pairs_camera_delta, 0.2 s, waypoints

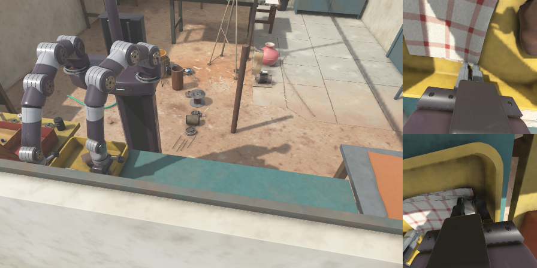R -674 240 1192, -3 73 69, -99 -13 10, 30. L -442 208 1250, -3 73 68, 16 -67 73, 12. Base. Camera 1032, 3 -73 -68

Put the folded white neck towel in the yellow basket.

R: position x=+0 y=+1 z=+0 rotation rx=+0.1 ry=+0.0 rz=+0.0 grip=-11 | L: position x=+0 y=+2 z=+3 rotation rx=+0.3 ry=+0.1 rz=-0.2 | base forward=+0 left=+0 turn_left=+0.0
